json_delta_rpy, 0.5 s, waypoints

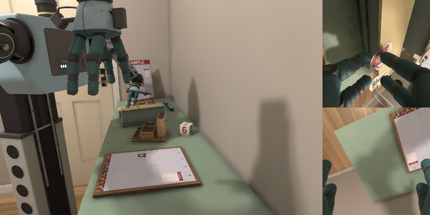R 400 -280 323, 0 0 -100, 0 100 0, 112, tips 19 -66 131, 19 66 131, -19 66 131, -19 -66 131. L 107 521 70, 6 -77 -63, 37 -57 73, 10, tips 18 13 131, 19 -14 131, -19 -14 131, -19 14 131. Base. Camera 597 -616 367, -24 94 -26, 97 24 -3

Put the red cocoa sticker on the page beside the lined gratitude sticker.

{"right": {"position": {"x": 0.1, "y": -0.1, "z": 0.0}, "rotation": {"roll": 0.1, "pitch": -0.1, "yaw": 0.0}}, "left": {"position": {"x": -0.4, "y": -0.5, "z": 3.7}, "grip": 0.00, "thumb": {"thumb_x": 0.0, "thumb_y": -8.0, "thumb_z": 0.0}, "index": {"index_x": 0.0, "index_y": 7.8, "index_z": 0.0}, "middle": {"middle_x": 0.0, "middle_y": 7.8, "middle_z": 0.0}, "ring": {"ring_x": 0.0, "ring_y": -7.8, "ring_z": 0.0}}, "base": {"forward": -0.2, "left": 0.1, "turn_left": 0.0}}
